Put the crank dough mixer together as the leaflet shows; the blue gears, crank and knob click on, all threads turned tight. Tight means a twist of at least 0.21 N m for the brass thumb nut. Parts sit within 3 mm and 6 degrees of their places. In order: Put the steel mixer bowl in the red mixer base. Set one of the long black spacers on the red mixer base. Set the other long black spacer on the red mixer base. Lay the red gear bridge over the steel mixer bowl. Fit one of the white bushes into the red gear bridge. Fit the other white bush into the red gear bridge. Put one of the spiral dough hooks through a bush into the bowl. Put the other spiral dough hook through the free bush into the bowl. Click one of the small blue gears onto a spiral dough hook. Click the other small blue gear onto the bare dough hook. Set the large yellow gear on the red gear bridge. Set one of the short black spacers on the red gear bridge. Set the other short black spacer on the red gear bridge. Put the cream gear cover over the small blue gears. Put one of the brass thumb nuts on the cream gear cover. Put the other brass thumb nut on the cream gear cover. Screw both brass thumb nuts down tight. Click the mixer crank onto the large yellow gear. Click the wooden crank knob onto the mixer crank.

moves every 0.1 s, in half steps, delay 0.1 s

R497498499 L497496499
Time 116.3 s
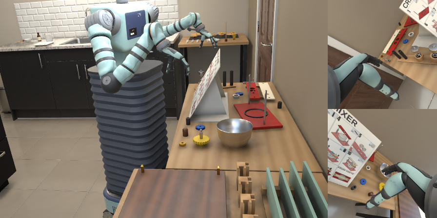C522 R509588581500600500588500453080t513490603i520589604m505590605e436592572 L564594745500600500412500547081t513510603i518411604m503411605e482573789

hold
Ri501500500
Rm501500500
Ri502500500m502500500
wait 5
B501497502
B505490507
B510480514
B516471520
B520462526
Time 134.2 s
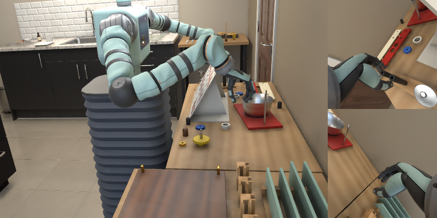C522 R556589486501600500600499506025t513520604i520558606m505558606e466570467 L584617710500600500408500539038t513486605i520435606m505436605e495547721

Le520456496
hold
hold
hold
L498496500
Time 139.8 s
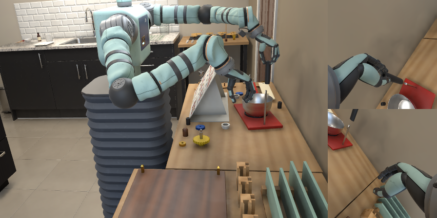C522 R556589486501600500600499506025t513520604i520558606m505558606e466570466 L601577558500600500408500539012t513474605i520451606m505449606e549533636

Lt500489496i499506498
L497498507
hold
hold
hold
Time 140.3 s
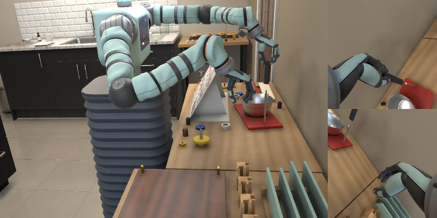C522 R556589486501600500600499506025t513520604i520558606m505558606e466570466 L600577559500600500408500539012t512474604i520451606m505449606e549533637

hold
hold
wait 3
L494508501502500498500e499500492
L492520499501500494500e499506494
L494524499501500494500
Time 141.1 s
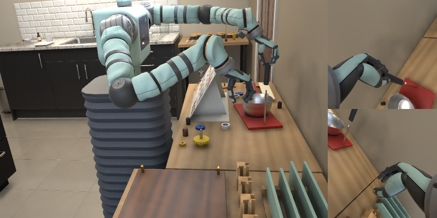C522 R556588486501600500600499506025t513520604i520558606m505558606e465570467 L600579558502600501408501539012t512474604i520451606m505449606e549533637

L494526501
L496518501
L498512502
L499510504
L497508505
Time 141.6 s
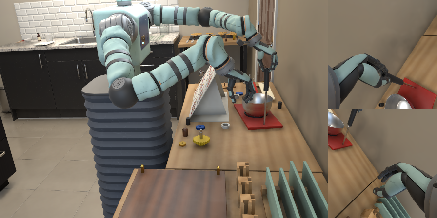C522 R556589486501600500600499506025t513520604i520558606m505558606e465570467 L600585558503600501408503539012t512474604i520451606m505449606e548537636

L496504503
hold
hold
hold
L498508502
L498520502
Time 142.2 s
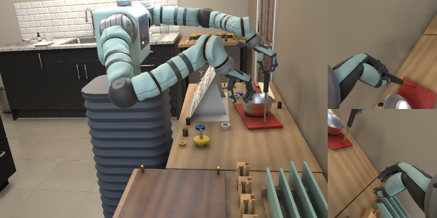C522 R556589486501600500600499506025t513520604i520558606m505558606e465570467 L600586558503600501408503539012t512474604i520451606m505449606e548538636

L499532504
L496540503
L496548503t501489498m500507497
L498556502
L496562503
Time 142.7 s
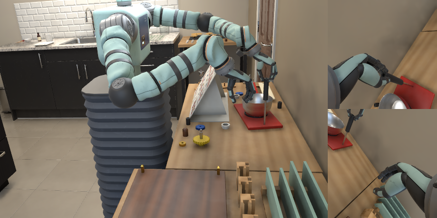C522 R556589486501600500600499506025t513520604i520558606m505558606e465570467 L600597558503600501408503539012t512474604i520451606m505449606e547543635

L496564503
L498562502
L496558503e489526482
L496552503
L496542503
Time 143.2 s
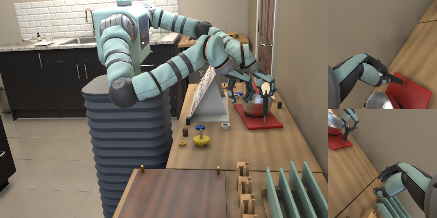C522 R556589486501600500600499506025t513520604i520558606m505558606e465570467 L600615558503600501408502539012t512474605i520451606m505449606e544553632

L496530503
L496520503
L496510503
L498504502
L498500502
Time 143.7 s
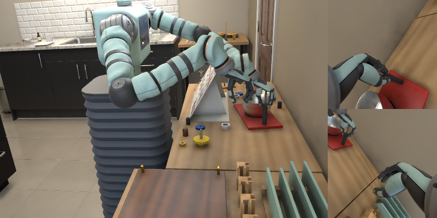C522 R556589486501600500600499506025t513520604i520558606m505558606e465570467 L600624558503600501408503539012t512474605i520451606m505449606e542557629

hold
hold
Lt501494498i500503499m500503498
L496494503t499500500i500501500m500501500
Lt500501500i500499500m500499500
Lt500502500i500498500m500498500
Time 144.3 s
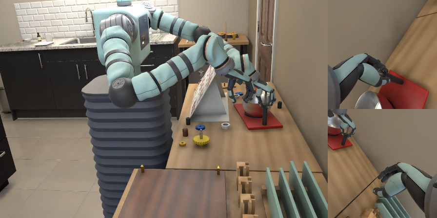C522 R556589486501600500600499506025t513520604i520558606m505558606e465570467 L600624558503600501408503539013t512475605i520451606m505448606e542557629

Lt501502500i500497500m500498500
L498494502t500503500i500497500m500497500
L498480502t500507500i500490500m500493500
L498462502t500510500i500487500m500489500
L498438502t501508499m500491499
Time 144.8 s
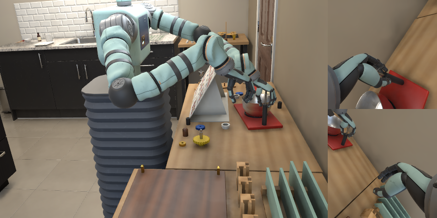C522 R556589486501600500600499506025t513520604i520558606m505558606e465570467 L600622558504600501408503539021t512479605i520447606m505444606e542556629

L497418507
L495410517t500501500e520452535
L494414534e521452547
L489444563e517468572
L486474590e510484592
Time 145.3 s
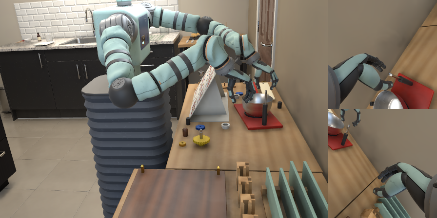C522 R556589486501600500600499506025t513520604i520558606m505558606e465570467 L599602561504600501408503539039t513486605i520435606m505435605e547546639

L487490600e501492597
L487494596e495492588
L488496579501500504500
L489496563
L492496544
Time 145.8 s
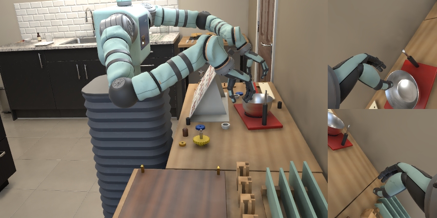C522 R556589486501600500600499506025t513520604i520558606m505558606e465570467 L596598585503600501408503539038t512486605i520435606m505435605e548543663

L495498529
L497498517
hold
hold
hold
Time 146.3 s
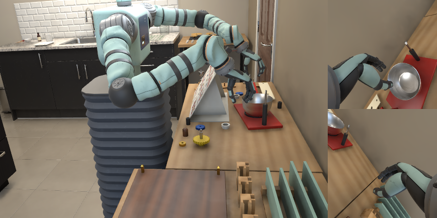C522 R556589486501600500600499506025t513520604i520558606m505558606e465570467 L595598592502600501408502539038t512486605i520435606m505435605e546542670

B500503500
B500513500
B500526500
B500538500
B500548500
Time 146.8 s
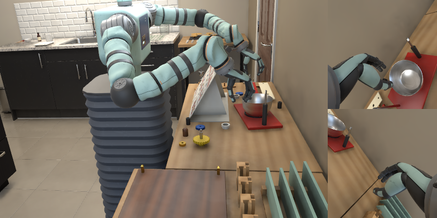C522 R557589492501600501600499506025t513520604i520558606m505558606e466570472 L596598598502600502408502539038t512486605i520435606m505435605e547542676

B500556500
B500560500
B500561500
B500558501
B500552501
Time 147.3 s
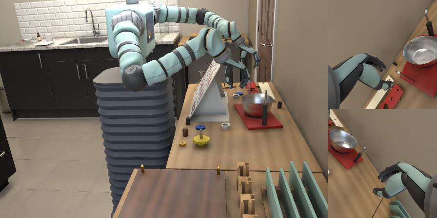C522 R561588526501600500600499506025t513520604i520558606m505558606e470570502 L600598631502600501408502539038t512486605i520435606m505435605e551542706

B500543500
B500532500
B500519500
hold
hold
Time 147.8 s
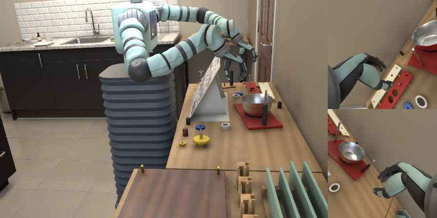C522 R564588545501600499600499506025t513520604i520558606m505558606e473570523 L603598650502600500408502539038t512486605i520435606m505435605e554542726

hold
hold
L499498508
hold
hold
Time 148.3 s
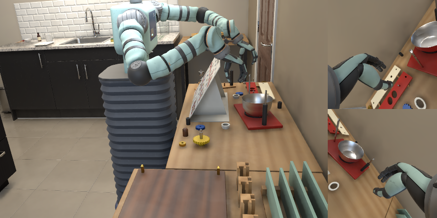C522 R563589542501600500600499506025t513520604i520558606m505558606e473570523 L603598648502600501408502539038t512486605i520435606m505435605e554542726

hold
hold
hold
L495494517
L493492542
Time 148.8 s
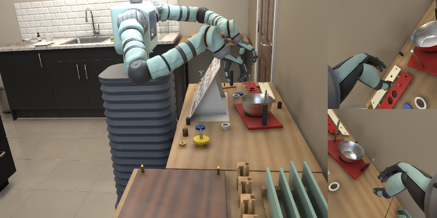C522 R564589542501600500600499506025t513520604i520558606m505558606e473570523 L603598648502600501408502539038t512486605i520435606m505435605e554542726

L492488568
L487486590
L485490600498500502500
L486496602
L486508604500500502500
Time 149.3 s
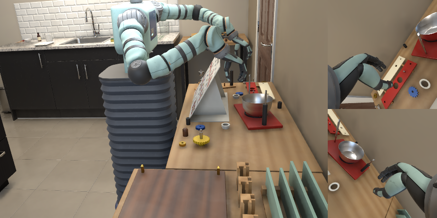C522 R564589543501600500600499506025t513520604i520558606m505558606e473570523 L600596670502600500408502539038t512486605i520435606m505435605e547539743

L486518602
L485530598500500502500
L486540596
L487546590e458498540
L488548581
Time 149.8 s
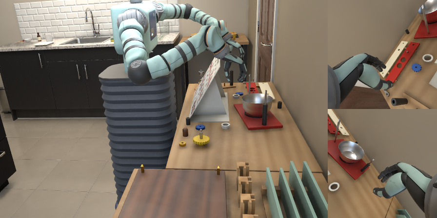C522 R564589543501600500600499506025t513520604i520558606m505558606e473570523 L596604697501600500408501539038t512486605i520435606m505435605e533537761

L489546567500500502500
L493540550
L495532527
L496522511
L498510500
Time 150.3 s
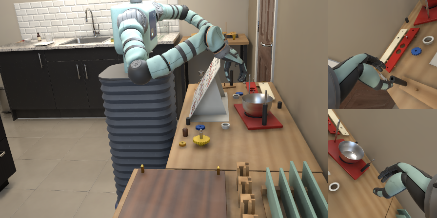C522 R564589543501600500600499506025t513520604i520558606m505558606e473570523 L595616711500600500408500539038t512486605i520435606m505435605e526539767

hold
L498498500
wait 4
L500496498
hold
hold
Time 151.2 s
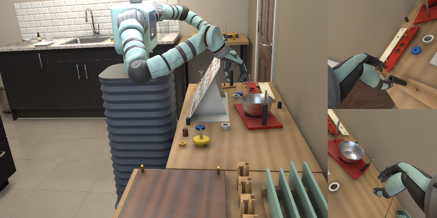C522 R564589543501600500600499506025t513520604i520558606m505558606e473570523 L595617711500600500408500539038t512486605i520435606m505435605e527540767

hold
L498512502t500494499i500507499m500505500
L497526505
L496532503t500494500i500506500
L498530502t500496500i500505500m500505500
L498522502t500497500i500504500m500504500
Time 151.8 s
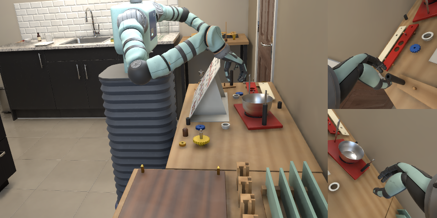C522 R564589543501600500600499506025t513520604i520558606m505558606e473570523 L595622711500600500408500539028t512481604i520442605m505439605e527543766

L498510500t500496500i500505500m500504500
L498502498t500496500i500505500m500505500
Lt500496500i500505500
Lt500496500i500505500m500504500
L498494500t500496500i500505500m500505500
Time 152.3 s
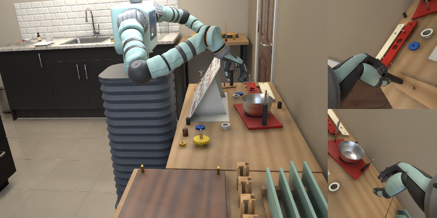C522 R564589543501600500600499506025t513520604i520558606m505558606e473570523 L595625711500600500408500539016t513476604i520448605m505446605e527546765

L498482500t500501500
L498464498t500496499i499502499m500501499
L498440488t501491497i499502498m500502498
L499424474500504500500t501486496i499503498m500502498
L501428447500510500500t501488496m500504498
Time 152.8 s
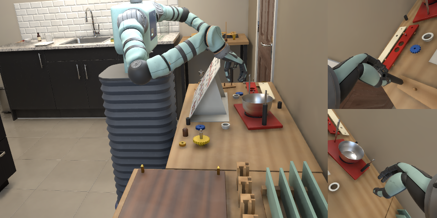C522 R564589543501600500600499506025t513520604i520558606m505558606e473570523 L595618710500600500408500539013t513475605i520451605m505448605e527541766

L503438424498514500500t501490497i499505498
L503444414498516500500m500505498e541480466
L503446412500516500500e542482462
L503446414500516500500
L503446414500516500500
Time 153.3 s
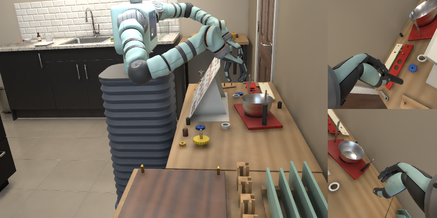C522 R564589543501600500600499506025t513520604i520558606m505558606e473570523 L596602690500600500414500550012t513473604i520451605m505447605e535535760

L501450414500514500500
L501450413498514500500
L502454410498516500500
L504458408500516498500
L502460406500516498500
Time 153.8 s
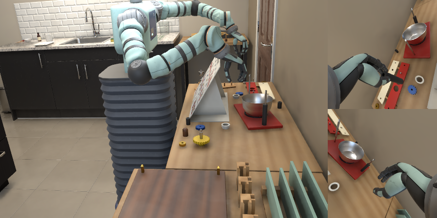C522 R564589543501600500600499506025t513520604i520558606m505558606e473570523 L597588666500600500422500562012t513473604i520451605m505447605e546532746

L502462406500516500500
L502464408498516500500
L502464408498516498500
L502466410500514498500
L501470414500514498500
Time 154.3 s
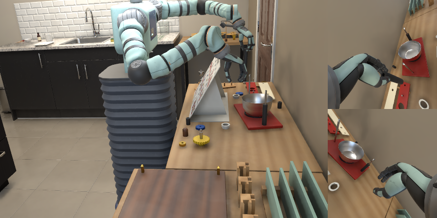C522 R564589543501600500600499506025t513520604i520558606m505558606e473570523 L599579639500600500433500574012t513473604i520451605m505447605e555530725

L500480429498512500500
L501490447498508500500
L501502469
L498510490
L498508500
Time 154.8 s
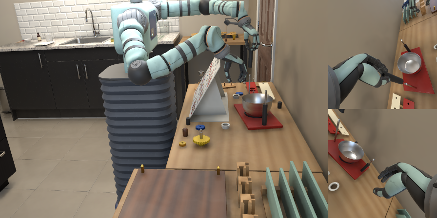C522 R564589542501600500600499506025t513520604i520558606m505558606e473570523 L599576621500600500440500580012t513473604i520451605m505447605e557530709

hold
hold
hold
hold
hold
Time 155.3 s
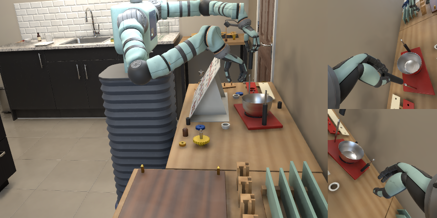C522 R564589543501600500600499506025t513520604i520558606m505558606e473570523 L600577621500600500439500580012t513473604i520451605m505447605e557530708

L497496505
L497496507
hold
hold
hold
hold
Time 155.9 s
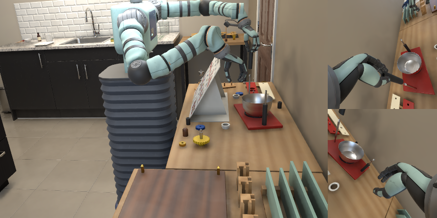C522 R564589543501600500600499506025t513520604i520558606m505558606e473570523 L599577621500600500439500580012t513473604i520451605m505447605e557530709

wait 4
L495510505499502496500
L493522507501502494500
L493528507501500496500i499505499m500506498
L495526505
L496518503500500498500
